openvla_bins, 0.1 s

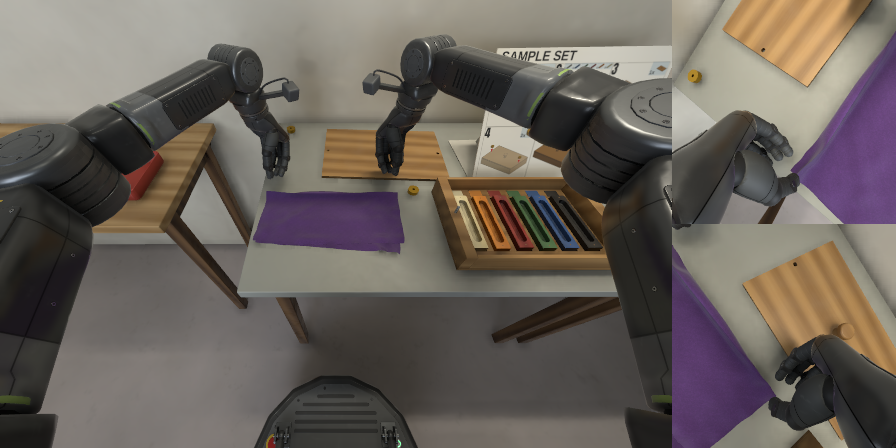R 129 -131 585, 11 92 38, -34 -33 88, 23, tips 15 29 124, 21 65 125, 4 69 126, -13 65 121, -28 67 109. L -148 -126 600, -11 92 38, -35 33 -88, 23, tips 15 -29 124, 22 -65 125, 4 -68 126, -13 -65 122, -27 -67 109. Base. Head 0 43. Camera 469, 0 -60 -80

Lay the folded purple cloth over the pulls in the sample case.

124 134 120 136 108 115 54 128 128 128 128 128 128 128 127 128 128 128 128 128 128 128 131 124 122 136 149 141 55 128 128 128 128 128 128 128 129 128 128 128 128 128 128 128 128 128 128 128 128
